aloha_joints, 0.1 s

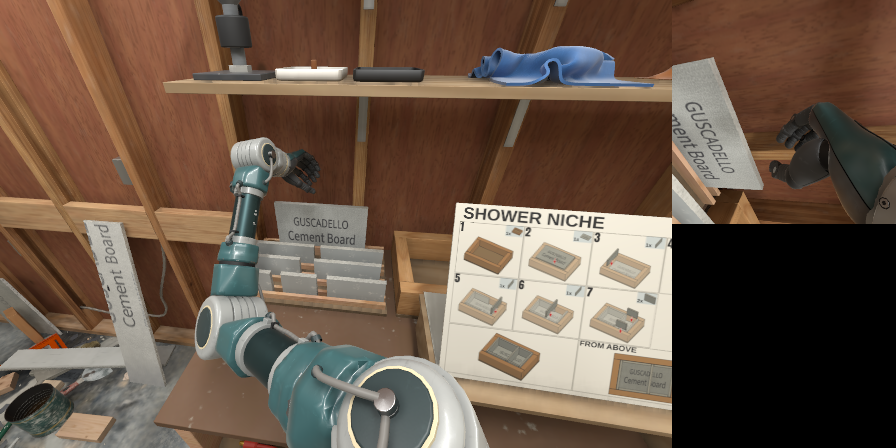R joints 62 13 45 88 -68 -73 -31, 425 -663 296, -46 -49 -74, 54 -81 20, 26, tips 15 26 124, 21 67 126, 4 67 125, -12 67 122, -28 70 109. Torso joints 719. Base. Head -66 33. Camera 90 -86 601, 34 -76 -55, -91 -41 0
[1.089, 0.233, 0.777, 1.532, -1.179, -1.282, -0.546, 0.27, 0.015, 0.026, 0.124, 0.021, 0.067, 0.126, 0.004, 0.067, 0.125, -0.012, 0.067, 0.122, -0.028, 0.070, 0.109, 0.719, 0.000, 0.000, 0.000, -1.152, 0.576]

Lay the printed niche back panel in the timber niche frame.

[1.156, 0.257, 0.844, 1.492, -1.135, -1.322, -0.505, 0.27, 0.015, 0.026, 0.124, 0.021, 0.066, 0.125, 0.004, 0.067, 0.125, -0.012, 0.067, 0.122, -0.027, 0.070, 0.109, 0.719, 0.000, 0.000, 0.000, -1.151, 0.577]
